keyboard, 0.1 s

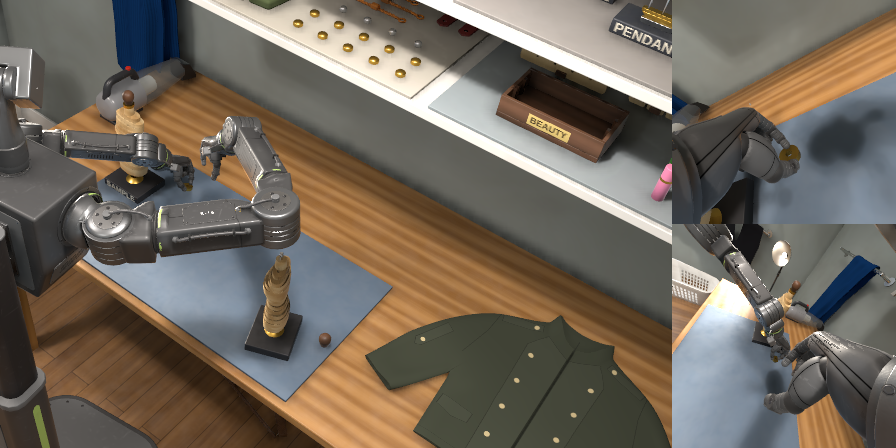R -159 1278 1463, -12 99 -7, -50 0 87, 28, tips 12 11 104, 12 67 105, 5 36 63, -8 34 56, -18 33 50. L -241 1512 1659, 24 97 -10, -44 1 -90, 9, tips 14 -25 104, 14 -55 105, 5 -38 53, -8 -36 47, -18 -35 42. Base. Camera 1596, 8 70 71, 99 -11 0

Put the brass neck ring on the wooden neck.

L> a10 r13 s13 e4 x9
